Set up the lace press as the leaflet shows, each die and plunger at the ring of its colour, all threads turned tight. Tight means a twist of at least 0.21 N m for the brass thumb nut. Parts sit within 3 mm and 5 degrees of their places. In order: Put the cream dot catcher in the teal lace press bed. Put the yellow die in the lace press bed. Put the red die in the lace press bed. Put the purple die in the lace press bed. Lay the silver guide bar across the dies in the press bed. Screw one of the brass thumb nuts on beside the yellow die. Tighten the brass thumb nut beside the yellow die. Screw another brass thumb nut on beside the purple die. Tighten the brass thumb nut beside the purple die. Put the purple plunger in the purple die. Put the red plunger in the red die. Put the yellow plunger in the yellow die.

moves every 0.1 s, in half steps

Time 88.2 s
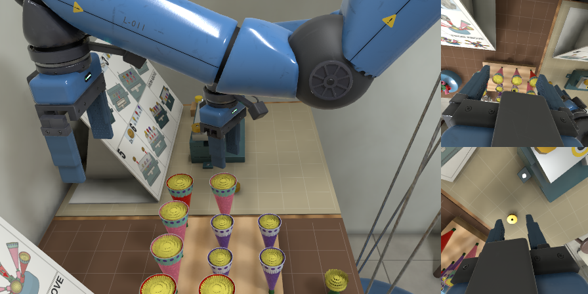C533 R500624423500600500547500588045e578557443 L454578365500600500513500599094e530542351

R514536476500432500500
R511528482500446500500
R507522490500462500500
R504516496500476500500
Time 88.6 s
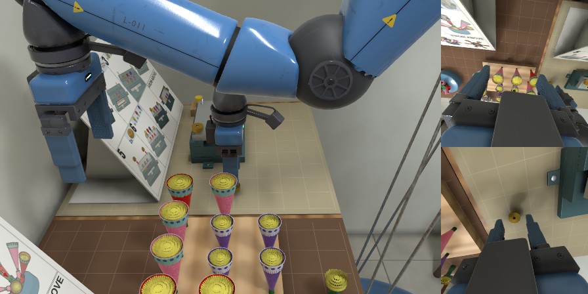C533 R503630419500600500506500600045e578557443 L454578365500600500513500599094e530542351

R501508499
hold
hold
R501512499500492500497
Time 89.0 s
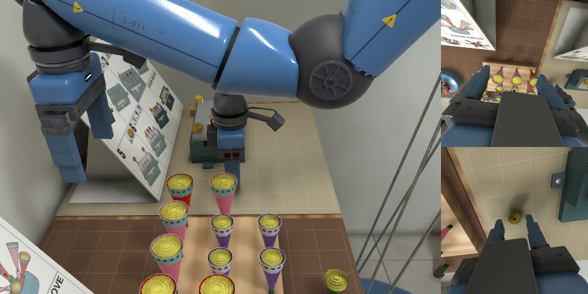C533 R503632419500600500502500600045e578557443 L454578365500600500513500599094e530542351

R501526499500486500493
R500528500500486500500
R500524500499486501500
R500514500
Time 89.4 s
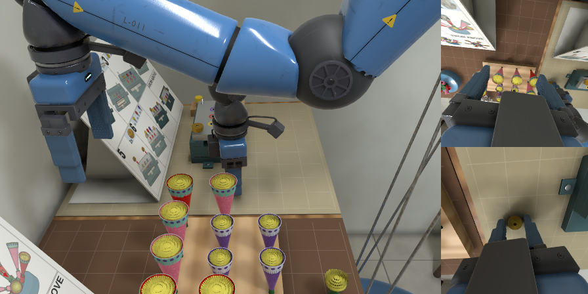C533 R503637418500600500491500600038e576556442 L454578365500600500513500599094e530542351

R501504501500498500500
hold
R501500499500500500462
hold
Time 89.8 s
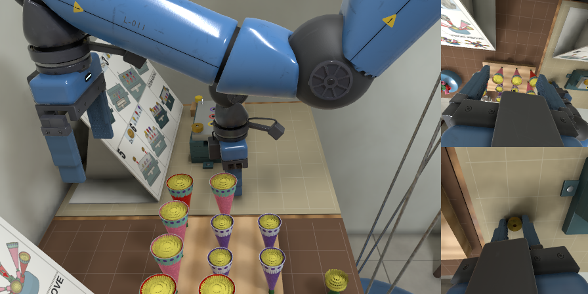C533 R503638419500600500490500599026e576556442 L454578365500600500513500599094e530542351

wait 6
R500500500
hold
hold
R499490501500496500500
R497480503500490500500
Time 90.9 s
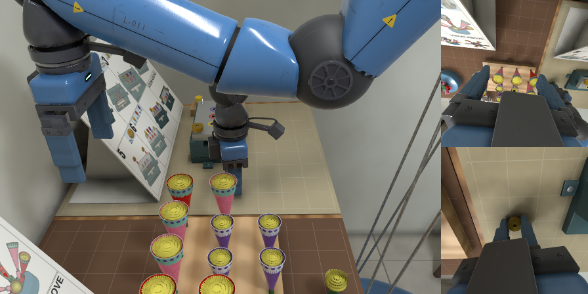C533 R503637419500600500489500599026e577557442 L454578365500600500513500599094e530542351

R497466508500478500500
R495454518500464500500
R492444532500446500500
R488440546500432500500
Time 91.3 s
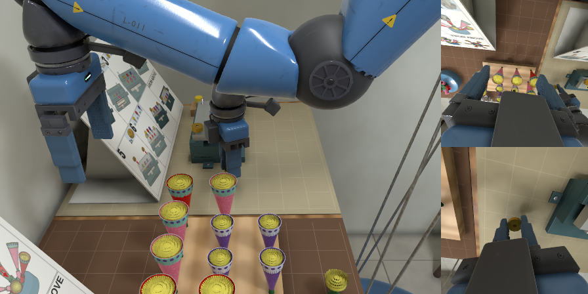C533 R502628423500600499462501592026e578557444 L454578365500600500513500599094e530542351

R485442563501420499500
R480448576503410500500
R477460581501406501500
R476468585500408500500
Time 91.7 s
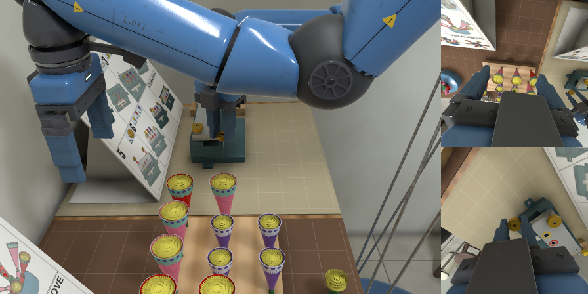C533 R498616438500600499413500549026e578557446 L454578365500600500513500599094e530542351

R475476591501410499500
R477482593503408500500
R475488591501408501500
R474492592501408501500
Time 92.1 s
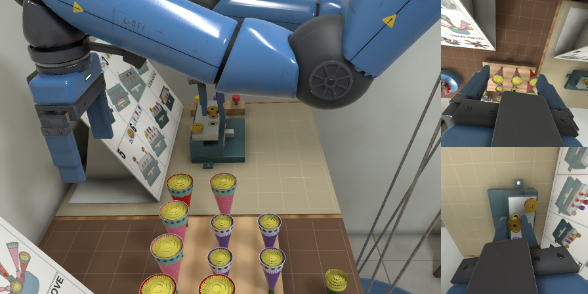C533 R493612459500600499402500481026e572556451 L454578365500600500513500599094e530542351

R475498591501412501500
R477504584501416501500
R480508570501428501500
R485510555501442501500
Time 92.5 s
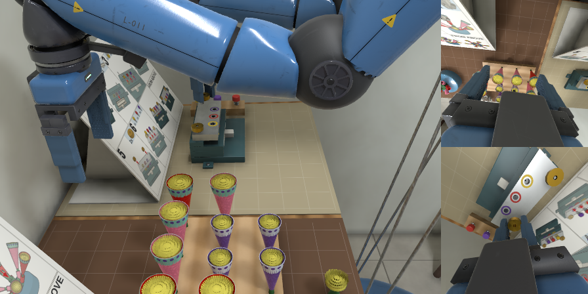C533 R488613476500600499427499431026e565553456 L454578365500600500513500599094e530542351

R490510539500458500500
R493510525500474500500
R498506513501486501500
hold
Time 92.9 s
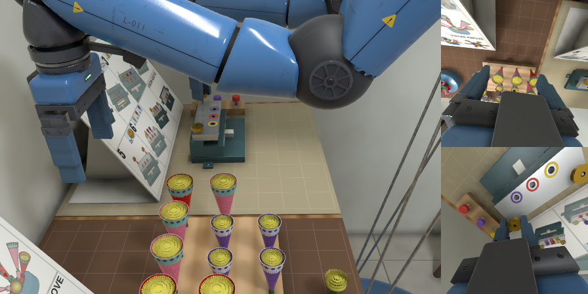C533 R486615484500600499449499414026e562552459 L454578365500600500513500599094e530542351

hold
hold
hold
R500504500
R499508501
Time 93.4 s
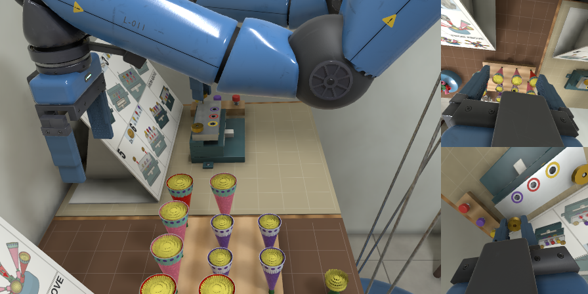C533 R486616484500600500450500413026e562552459 L454578365500600500513500599094e530542351

R499508501
R500506500
R500504500500500500500
hold
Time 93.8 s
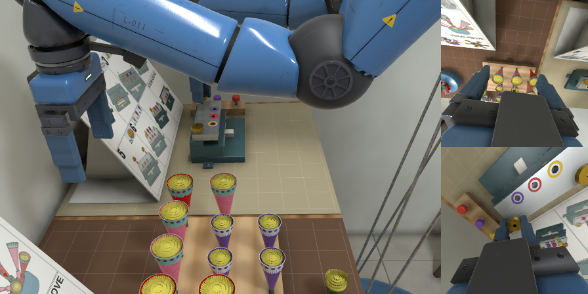C533 R486617484500600500450500413026e562552459 L454578365500600500513500599094e530542351

hold
R500504500
R500510500
hold
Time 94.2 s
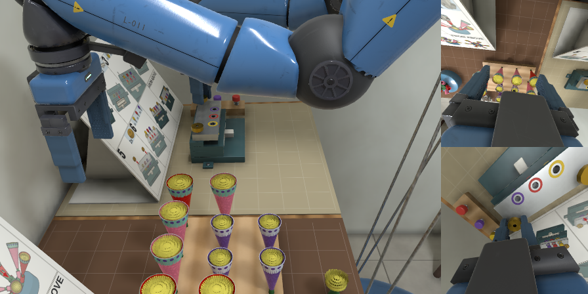C533 R486618484500600500450500413026e562552459 L454578365500600500513500599094e530542351

hold
hold
R500502500500546500500
R500502500500592500500
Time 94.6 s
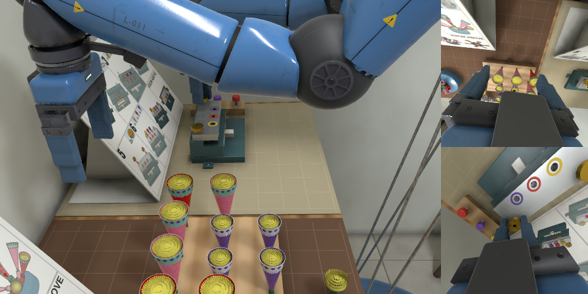C533 R486618484500600500438500421026e562552459 L454578365500600500513500599094e530542351

R500502500500606500500
R500502500500608500500
R500502500500608500500
R500502500500608500500
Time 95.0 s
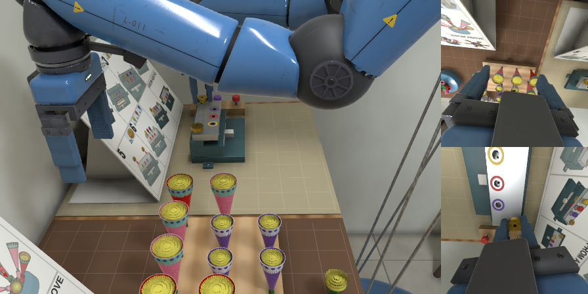C533 R486618484500600500402500481026e562552459 L454578365500600500513500599094e530542351

R500502500500608500500
R500502500500608500500
R500502500500608500500
R500502500499608499500
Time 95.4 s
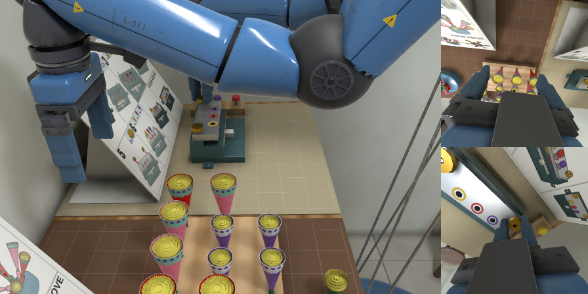C533 R486618484500600500419500558026e562552459 L454578365500600500513500599094e530542351

R500502500499610499500
R500502500500610500500
R500502500500608500500
R500502500500608500500
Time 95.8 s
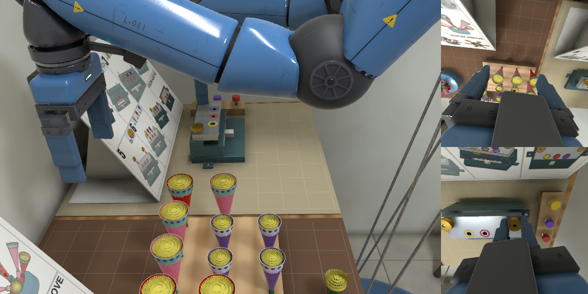C533 R486618484500600500499500600026e562552459 L454578365500600500513500599094e530542351

R500502500500608500500
R500502500500608500500
R500502500500608500500
R500500500500608500500
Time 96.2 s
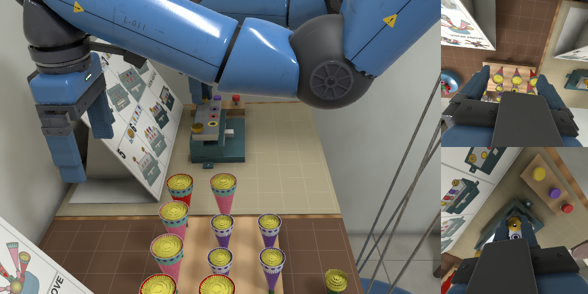C533 R486618484500600500572500569026e562552459 L454578365500600500513500599094e530542351

R500500500500608500500
R499500499500606500500
R499500499500606500500
R499500499500608500500
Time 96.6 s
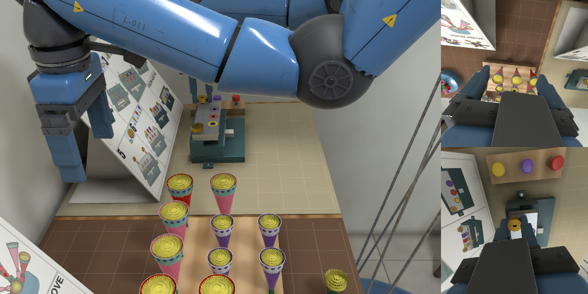C533 R486618484500600500600500504026e562552459 L454578365500600500513500599094e530542351

R500500500500608500500
R499500499500606500500
R499500499500606500500
R499500499500606500500
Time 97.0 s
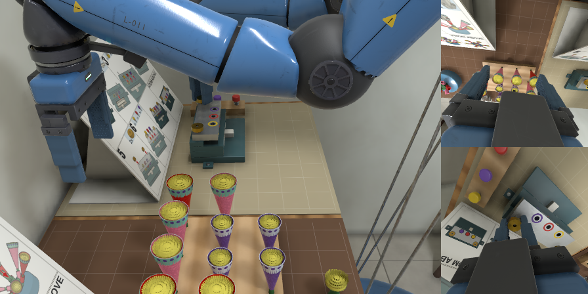C533 R486618484500600500563500423026e562551459 L454578365500600500513500599094e530542351

R499500499500608500500
R499500499500600500500
R499500499500560500500
R499500499500520500500
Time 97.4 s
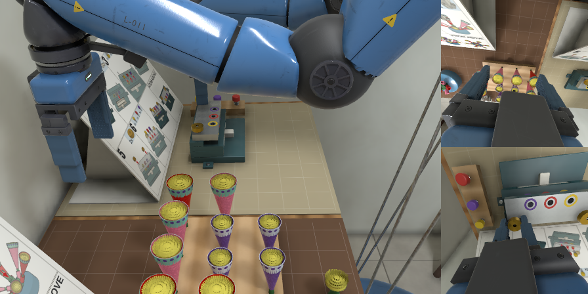C533 R486618484500600500501500400026e562551459 L454578365500600500513500599094e530542351

hold
hold
R499500499500500500510
R499500499500500500509
hold
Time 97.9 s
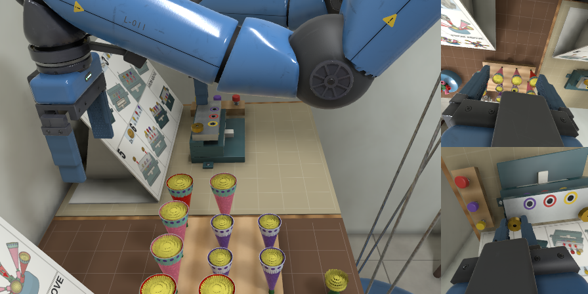C533 R486619484500600500499500400031e561551459 L454578365500600500513500599094e530542351

hold
R500500500500490500500
R501500501500454500500
R501500501499414501500
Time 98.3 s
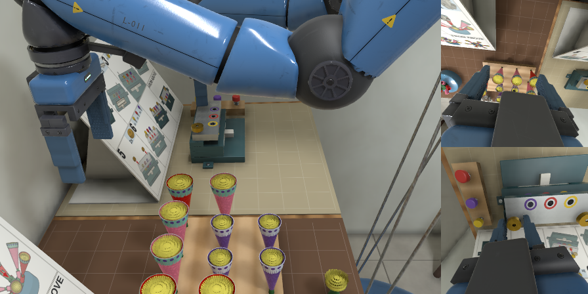C533 R486619484500600500515500401035e561551459 L454578365500600500513500599094e530542351

R501500501499396501500
R500500500500394500500
R500500500500394500500
R501498499500392500500
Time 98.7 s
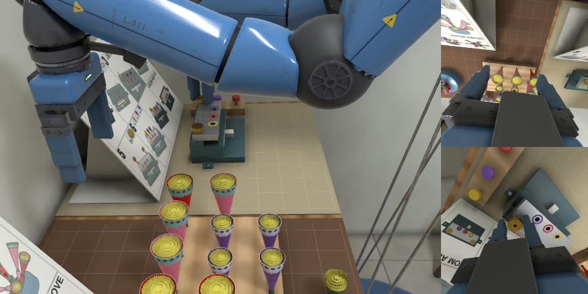C533 R486619484500600500582500442035e561551459 L454578365500600500513500599094e530542351

R501498499500392500500
R500500500500394500500
R500500500500394500500
R500500500500394500500
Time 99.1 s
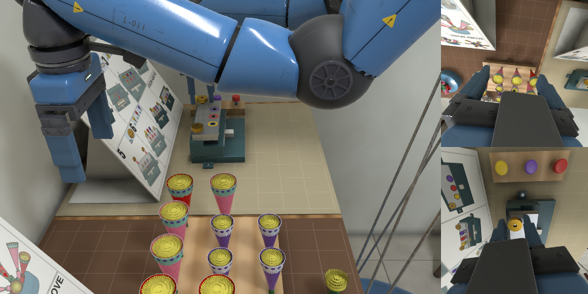C533 R486619484500600500598500521035e561551459 L454578365500600500513500599094e530542351

R500500500500394500500
R500500500500392500500
R500500500500392500500
R500500500500394500500
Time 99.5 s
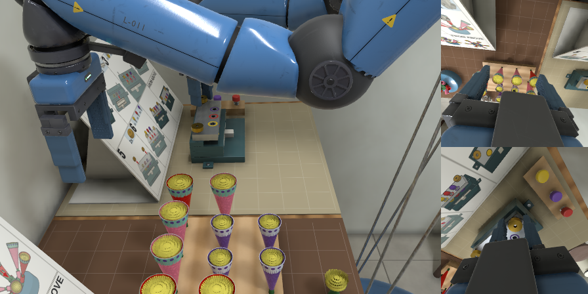C533 R486619484500600500551500586035e561551459 L454578365500600500513500599094e530542351

R500498500500394500500
R501498499500392500500
R501500499500394500500
R501500501500394500500
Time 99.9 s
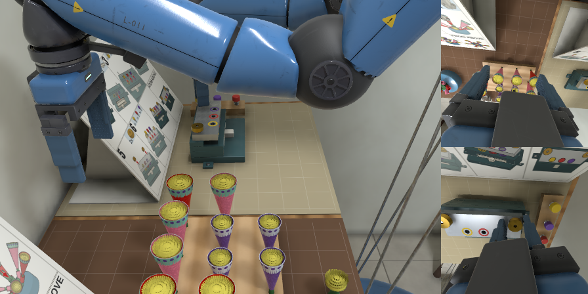C533 R486619484500600500472500596035e562552459 L454578365500600500513500599094e530542351

R501500501500394500500
R500500500500394500500
R500500500500392500500
R500498500500392500500
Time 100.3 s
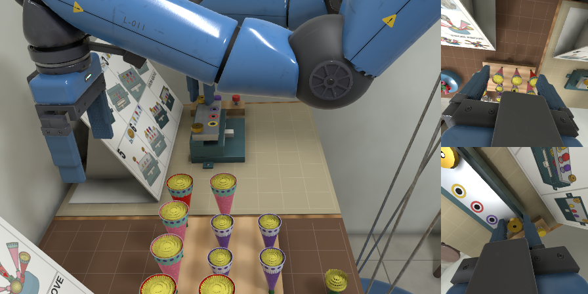C533 R486619484500600500410500544035e562551459 L454578365500600500513500599094e530542351

R500498500500394500500
R500500500500394500500
R500500500500394500500
R500500500500394500500
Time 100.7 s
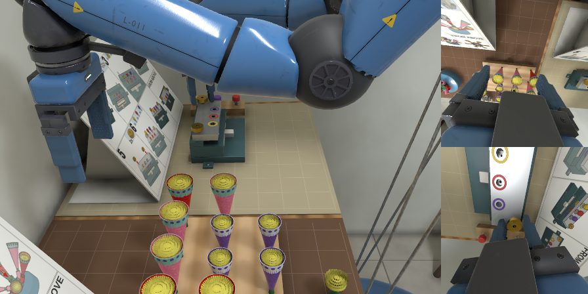C533 R486619484500600500406500465035e561551459 L454578365500600500513500599094e530542351

R500500500499394501500
R501500499499400501500
R501500499500438500500
hold
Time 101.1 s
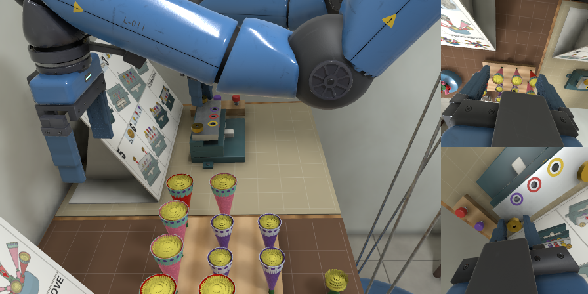C533 R486619484500600500449500414035e562551459 L454578365500600500513500599094e530542351

R500498500500498500500
R500498500500500500465
hold
hold
hold
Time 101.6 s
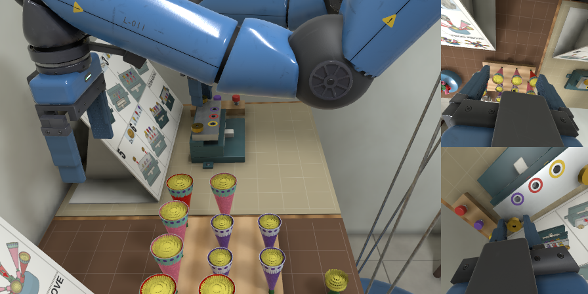C533 R486619484500600500450500413031e561551459 L454578365500600500513500599094e530542351

hold
hold
R500500500500508500500
R500500500500546500500
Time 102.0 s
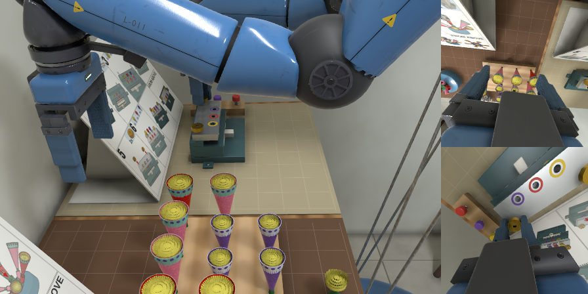C533 R486619484500600500448500415026e561551459 L454578365500600500513500599094e530542351

R500500500500586500500
R500500500500602500500
R499500499500606500500
R499500499500608500500
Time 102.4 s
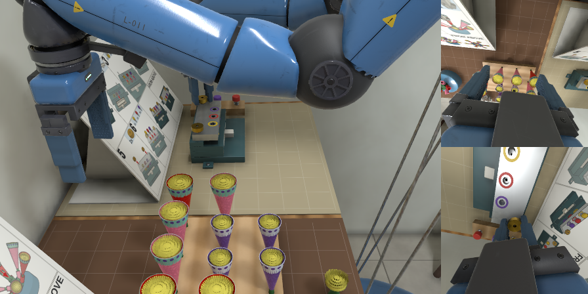C533 R486619484500600500404500471026e561551459 L454578365500600500513500599094e530542351

R499500499500606500500
R499500499500606500500
R499500499500606500500
R499500499500606500500
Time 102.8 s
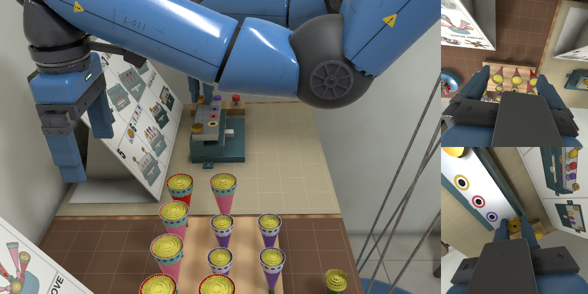C533 R486619484500600500414500550026e562552459 L454578365500600500513500599094e530542351

R499500499500608500500
R499500499500608500500
R499500499500606500500
R499500499499606499500
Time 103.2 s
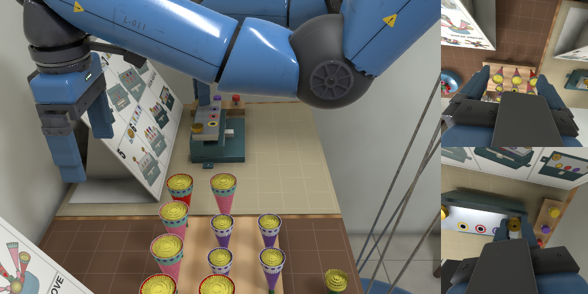C533 R486619484500600500469500595026e562552459 L454578365500600500513500599094e530542351

R499498499499608499500
R499498499500608500500
R499498499500606500500
R499498499500606500500
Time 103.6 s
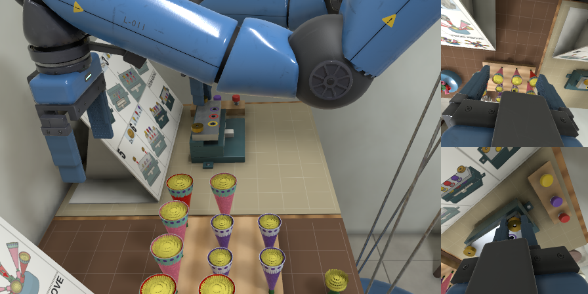C533 R486619484500600500557500582026e562552459 L454578365500600500513500599094e530542351

R499498499500608500500
R499498499500608500500
R500498500500606500500
R500498500500606500500
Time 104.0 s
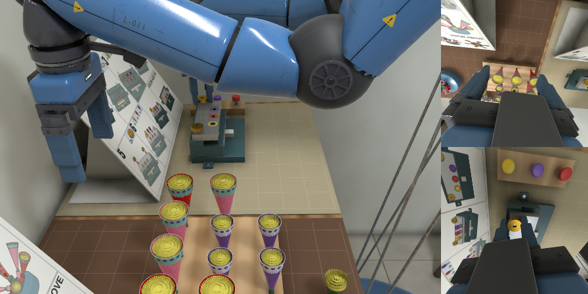C533 R486619484500600500599500514026e562552459 L454578365500600500513500599094e530542351

R500498500500608500500
R500498500500608500500
R500498500500608500500
R500498500500606500500
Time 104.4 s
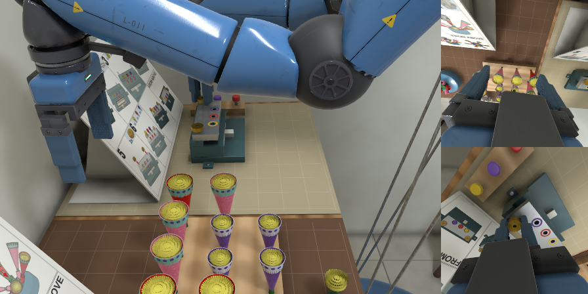C533 R486619484500600500578500437026e562552459 L454578365500600500513500599094e530542351

R500498500500606500500
R500498500500606500500
R500498500500600500500
R500498500499562499500
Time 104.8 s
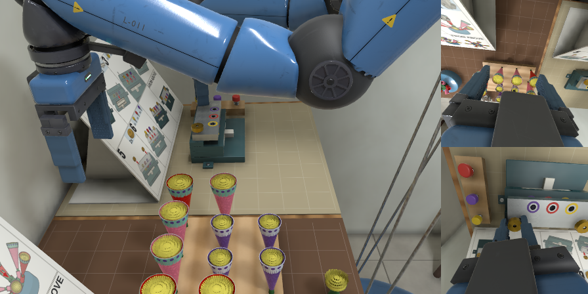C533 R486619484500600500509500400026e562552459 L454578365500600500513500599094e530542351

R500498500499522499500
hold
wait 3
R500498500500500500510
R500498500500500500509
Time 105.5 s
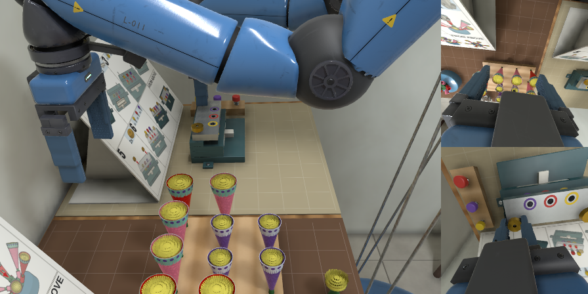C533 R486619484500600500499500400026e561551459 L454578365500600500513500599094e530542351

hold
hold
hold
R501500499
R501500499500474500500
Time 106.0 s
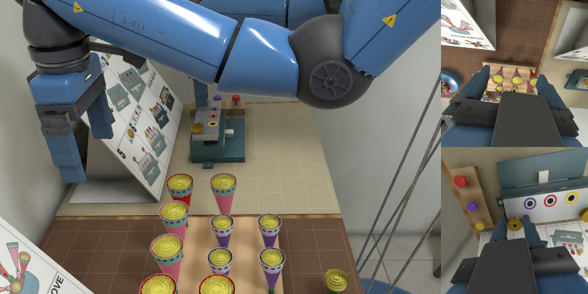C533 R486619484500600500500500400035e561551459 L454578365500600500513500599094e530542351

R501500499500430500500
R500500500500402500500
R500498500500396500500
R500498500500394500500
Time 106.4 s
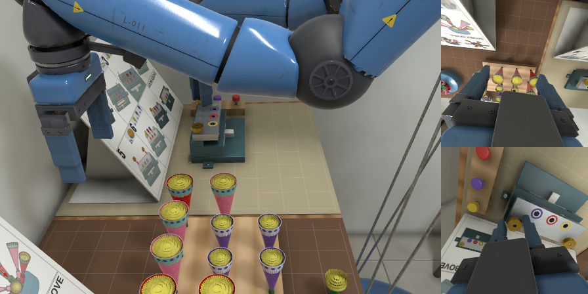C533 R486619484500600500560500420035e561551459 L454578365500600500513500599094e530542351

R500500500500392500500
R500500500500394500500
R500498500499394501500
R500498500499394501500
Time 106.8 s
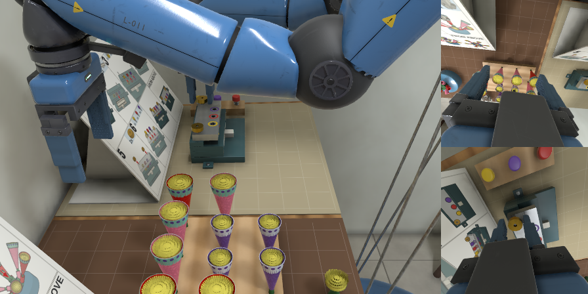C533 R486619484500600500600500490035e562551459 L454578365500600500513500599094e530542351

R503500500500394500500
R503500500500392500500
R500498500500392500500
R500498500500394500500
